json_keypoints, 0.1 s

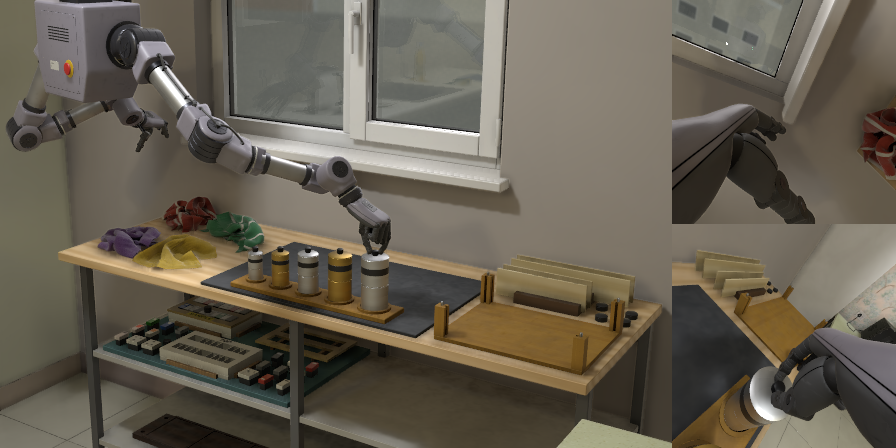R 362 -776 186, 0 0 -100, 50 -87 0, 4, tips 15 34 124, 22 61 125, 5 45 63, -12 42 56, -28 40 51. L 380 337 285, 21 55 -81, -94 -10 -31, 96, tips 15 12 123, 26 -105 124, 5 -106 125, -16 -106 122, -40 -102 103. Base. Camera -1298 -2534 970, 63 72 -28, 76 -65 1
{"right": {"points": [361.9, -775.6, 305.5, 355.8, -765.6, 185.5, 367.6, -786.2, 185.5], "thumb": [14.8, 34.1, 124.3], "index": [21.7, 60.6, 125.3], "middle": [5.0, 45.0, 63.0], "ring": [-11.7, 42.3, 55.9], "little": [-27.7, 39.9, 51.3]}, "left": {"points": [355.1, 270.7, 382.0, 325.4, 331.4, 267.2, 435.0, 343.0, 303.5], "thumb": [15.0, 12.0, 123.1], "index": [25.9, -105.4, 124.4], "middle": [5.0, -106.2, 125.3], "ring": [-16.1, -106.3, 121.7], "little": [-39.7, -102.0, 103.2]}, "base": [0.0, 0.0, 0.000]}

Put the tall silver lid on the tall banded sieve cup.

{"right": {"points": [362.1, -775.6, 305.4, 355.8, -765.5, 185.4, 367.8, -786.2, 185.4], "thumb": [14.8, 33.1, 124.3], "index": [21.6, 61.3, 125.2], "middle": [5.0, 43.5, 63.0], "ring": [-11.6, 42.4, 55.8], "little": [-27.5, 40.0, 51.2]}, "left": {"points": [355.1, 270.8, 382.1, 325.4, 331.6, 267.3, 435.0, 343.1, 303.6]}}
